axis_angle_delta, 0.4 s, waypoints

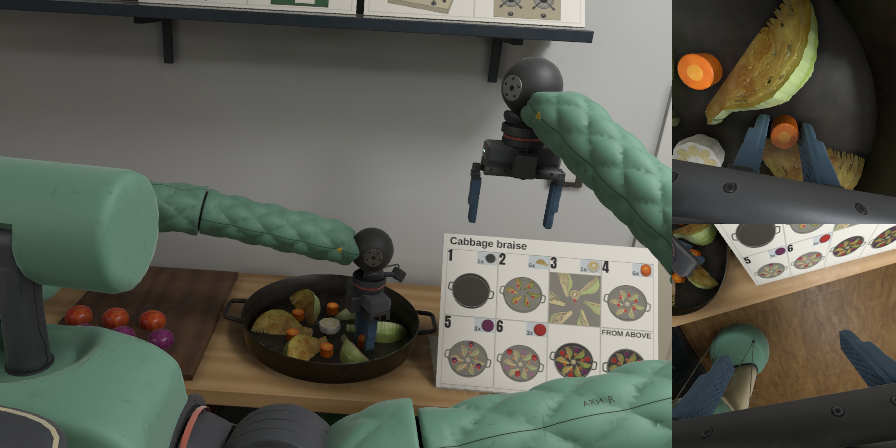R 529 -547 379, 0 0 -100, 0 -100 0, 110. L 701 -326 20, 0 0 -100, -86 -50 0, 32. Camera -409 -330 705, 93 6 -36, 9 -99 5

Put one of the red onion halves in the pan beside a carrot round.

right position: 0.0 0.0 0.0
left position: -0.5 2.3 5.6; rotation: -0.72 -0.67 0.19 0.1
